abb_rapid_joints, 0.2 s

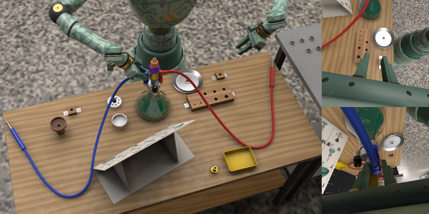R joints 69 64 -76 105 124 -68 144, 454 -221 253, 7 60 -79, -99 10 0, 27. L joints 73 57 -72 95 139 -89 138, 468 217 292, -10 -60 -79, -99 16 0, 27. Torso joints 368. Base. Camera 1533 -542 1719, -51 19 -84, 31 95 3
T_ROB_R: MoveAbsJ [68.9,63.8,-76.1,104.6,124.5,-67.9,144.4], vmax, fine, tool0;
T_ROB_R: g_MoveTo 27.2;
T_ROB_L: MoveAbsJ [73.4,56.8,-71.9,94.6,138.6,-88.6,137.7], vmax, fine, tool0;
T_ROB_L: g_MoveTo 27.4;
Set_torso [367.6];
Set_base [0.0,0.0,0.0];

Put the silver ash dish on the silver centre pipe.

T_ROB_R: MoveAbsJ [69.1,64.2,-76.0,104.8,124.9,-68.3,144.5], vmax, fine, tool0;
T_ROB_R: g_MoveTo 32.2;
Set_base [0.0,0.2,0.0];
